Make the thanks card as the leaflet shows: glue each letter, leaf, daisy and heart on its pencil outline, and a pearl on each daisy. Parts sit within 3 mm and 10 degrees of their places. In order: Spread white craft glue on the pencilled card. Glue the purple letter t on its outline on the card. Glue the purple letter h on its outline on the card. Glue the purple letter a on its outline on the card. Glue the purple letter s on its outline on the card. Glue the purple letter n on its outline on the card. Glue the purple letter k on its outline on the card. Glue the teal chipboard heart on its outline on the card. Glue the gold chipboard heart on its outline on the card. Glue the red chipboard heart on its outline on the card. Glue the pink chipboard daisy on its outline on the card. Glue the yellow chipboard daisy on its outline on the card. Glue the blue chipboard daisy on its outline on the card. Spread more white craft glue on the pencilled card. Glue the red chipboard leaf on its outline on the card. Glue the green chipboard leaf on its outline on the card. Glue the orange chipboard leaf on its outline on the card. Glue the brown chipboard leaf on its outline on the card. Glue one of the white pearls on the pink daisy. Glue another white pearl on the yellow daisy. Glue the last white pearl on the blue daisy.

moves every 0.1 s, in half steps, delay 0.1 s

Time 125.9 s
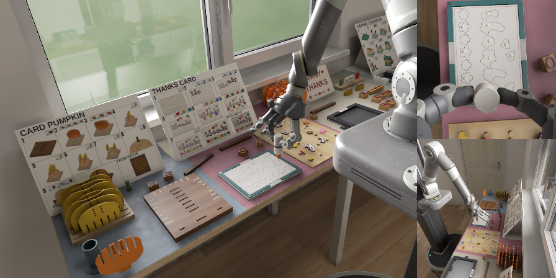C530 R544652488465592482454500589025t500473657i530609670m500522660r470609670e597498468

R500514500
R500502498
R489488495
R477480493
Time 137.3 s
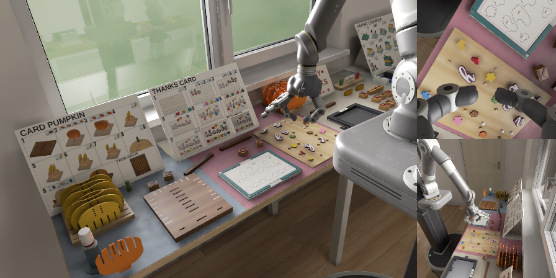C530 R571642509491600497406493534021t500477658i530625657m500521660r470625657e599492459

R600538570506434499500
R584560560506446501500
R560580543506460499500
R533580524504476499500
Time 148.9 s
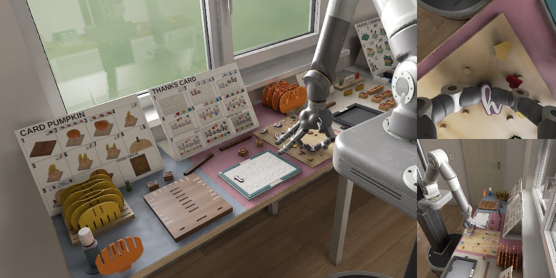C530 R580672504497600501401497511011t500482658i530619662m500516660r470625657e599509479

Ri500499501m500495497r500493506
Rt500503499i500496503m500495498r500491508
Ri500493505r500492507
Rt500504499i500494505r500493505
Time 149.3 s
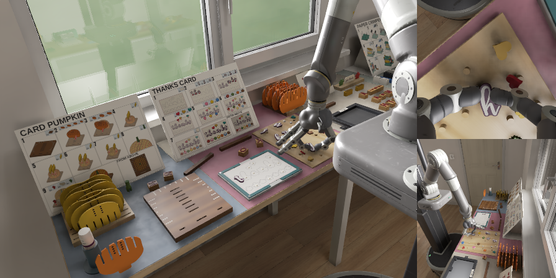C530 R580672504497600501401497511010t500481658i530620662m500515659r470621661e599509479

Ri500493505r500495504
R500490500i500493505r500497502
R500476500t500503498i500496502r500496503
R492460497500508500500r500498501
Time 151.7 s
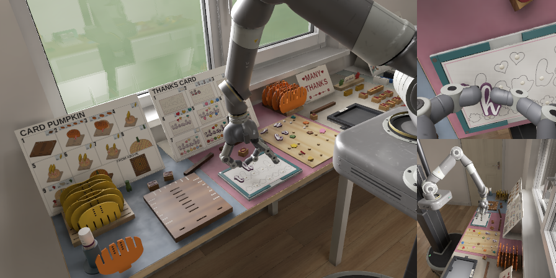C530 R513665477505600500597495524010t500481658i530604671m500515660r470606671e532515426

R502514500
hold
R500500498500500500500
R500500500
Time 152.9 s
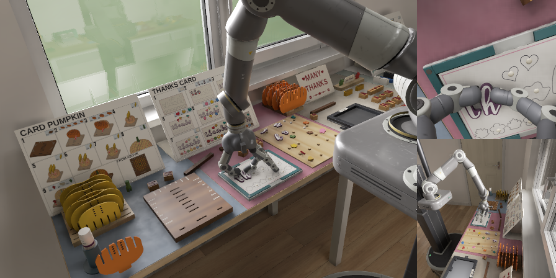C530 R512672477505600501598495521010t500481658i530611668m500515660r470611667e529520427

Ri500503498r500503498
hold
R500500500t500501500i500501499m500499500
Rt500500501i500499501m500499500r500499501
Rt500498500m500502500
Rt500497500m500503500
hold
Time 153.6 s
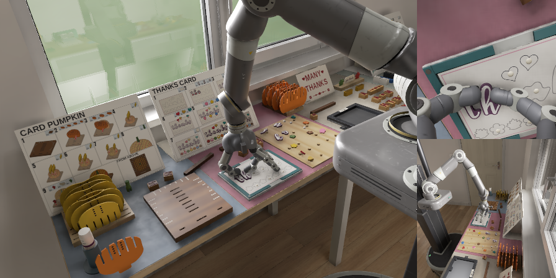C530 R512672477505600501598495521011t500481658i530613666m500515660r470613666e529520428

hold
R500490500
R500472500
R515456506500504502500t500492500i500505496m500508500r500504496
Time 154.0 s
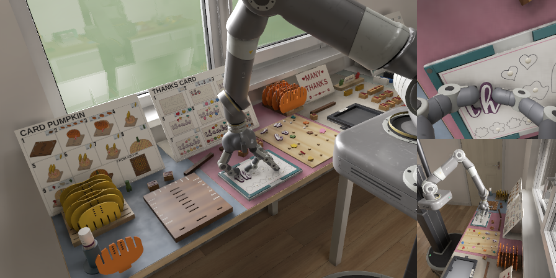C530 R512672477505600501598495521016t500479658i530613667m500517660r470613666e529519427

R539446517500514500500t500493500i500508494m500509500r500508494
R572452525498524500500i500509492r500509492
R602472523498532500500i500507494r500508494
R621490529500538500500i500504496
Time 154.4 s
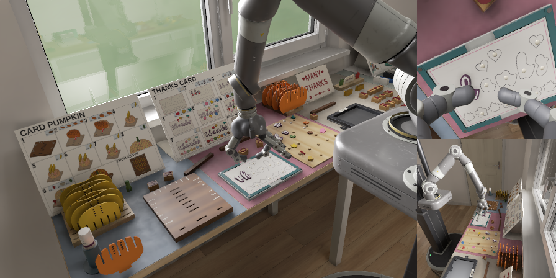C530 R521661480504600501599496512029t500473658i530620661m500525660r470621661e536511427

R622498537500542500500r500505496
R608500559500542500500r500503497
R588500586500540500500
R564500607500538500500r500502498
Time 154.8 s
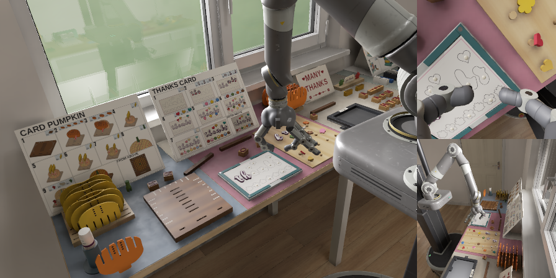C530 R546660489503600500598497481032t500471658i530620661m500526661r470623658e544506438

R542500620500534500500r500504497
R528500625500530500500
R520500626500528500500r500502498
R517502621502526500500
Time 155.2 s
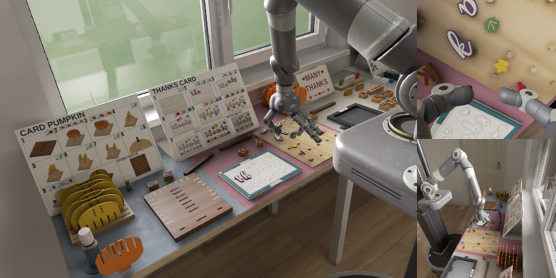C530 R558660518503600498588497453032t500471658i530620661m500526661r470624657e545515453

R518506611502526500500
R517514589502522502500
R515526557502514502500
R510524529502508502500
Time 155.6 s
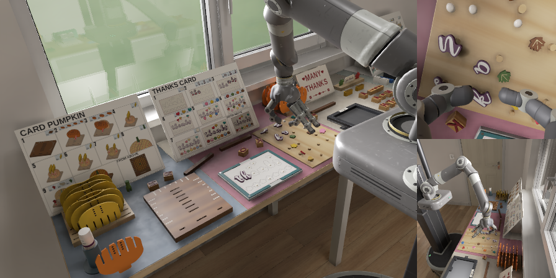C530 R561662538502600497579496439032t500471658i530620661m500526661r470625657e546528466

R503512510
R500502500502500500500
hold
hold
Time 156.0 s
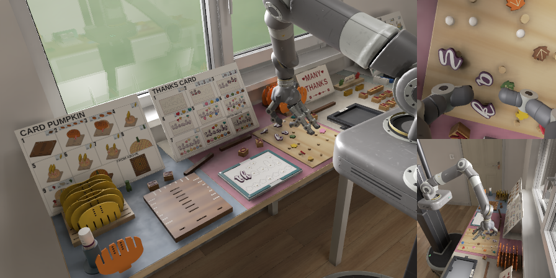C530 R563665542502600498577497436032t500471658i530620661m500526661r470625657e547532469

hold
R500512502
R500524502
R500534500
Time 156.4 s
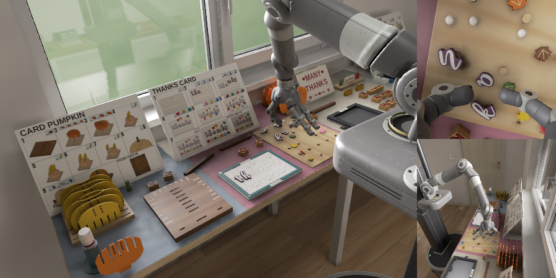C530 R562666542502600498577497436032t500471658i530620661m500526661r470625657e547533470

R502534500
R500528500
R500520500
hold
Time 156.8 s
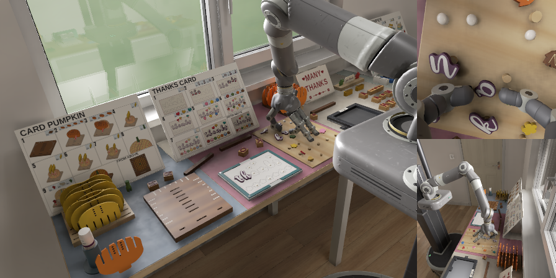C530 R562673542502600498577497436032t500471658i530620661m500526661r470625657e546537472

hold
hold
Rt500504500m500495499
R500500500t500505500
Rm500495500
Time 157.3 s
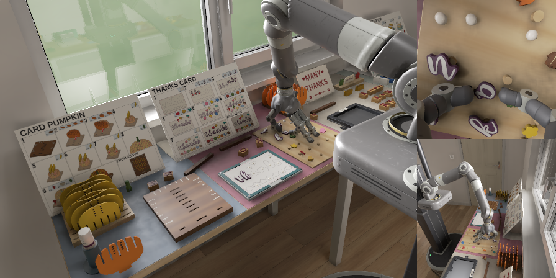C530 R562674542502600498577497436031t500472658i530620661m500526660r470625657e546538472

Rt500504500m500495500
Rm500495500
Rt500499499m500498499r500499501
Rt500501498i500501499m500495497r500494505
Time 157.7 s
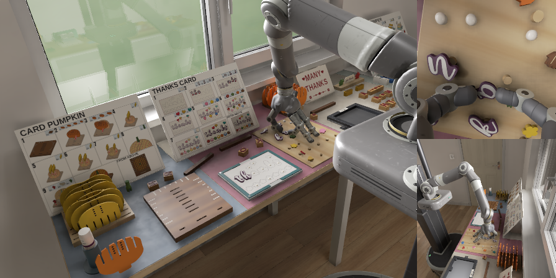C530 R563674542502600498577497436023t500476658i530620661m500522660r470625657e546538472

Ri500497502r500493506
Rt500504499i500495504m500495498r500493506
Rt500504499i500495504r500492506
Ri500497502r500492506
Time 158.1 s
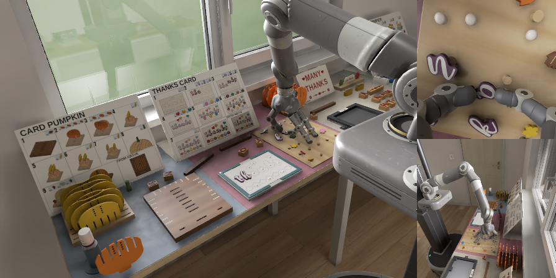C530 R563674542502600498577497436023t500475658i530614666m500521660r470618663e546538472

Rr500492506
Ri500497502r500492505
R500500500i500495503
R498486500r500495503
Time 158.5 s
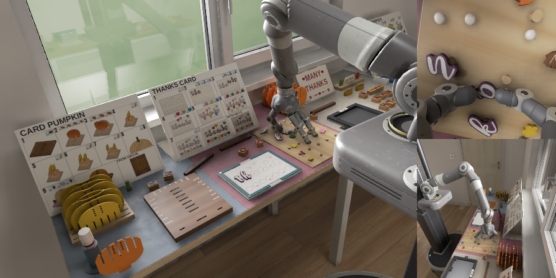C530 R563674542503600498577497436022t500475658i530613667m500521660r470612667e546538472

R498468498502498502500i500495503r500494504
R495448489502484502500t500503499i500496503r500495503
R488436471500466500500i500496502
R481450446500442498500i500497501r500498501
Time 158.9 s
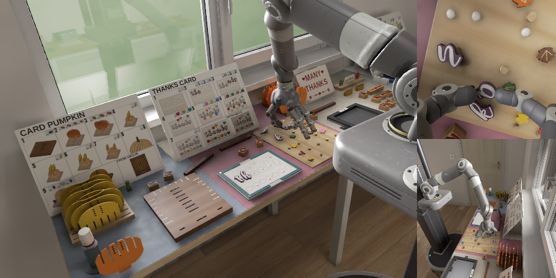C530 R562667541502600499580498440022t500475658i530608670m500521660r470606671e547532469

R476474424500420498500i500500499m500496498
R475490414498412500500i500499500e526434466
R477496412498410500500e531440472
R477500414500410498500e527448472
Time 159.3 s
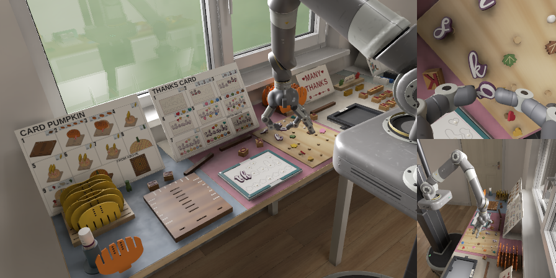C530 R556660524503600501600497500022t500475658i530605671m500521660r470604672e550517461

R473500415500410498500e525456473
R469500419498410498500
R468500423498410500500
R465500430498412500500
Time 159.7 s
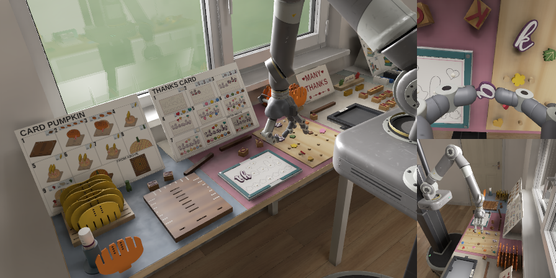C530 R550660506502600503576496565022t500475658i530604671m500521660r470604672e556507454

R462500438500412500500
R454500443500410500500
R451500450498412500500
R450500454498412500500i500501500m500496499r500501499
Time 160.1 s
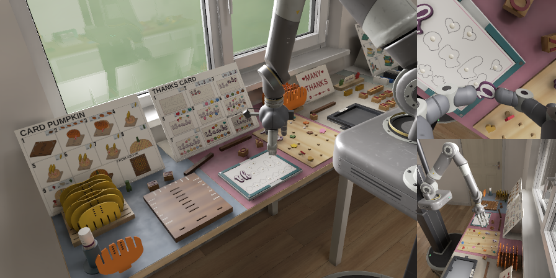C530 R541660492500600504516496599022t500475658i530604671m500521660r470604672e559502451

R448500456500412500500
R448500456500412500500
R448504458498412500500
R455520463498422500500
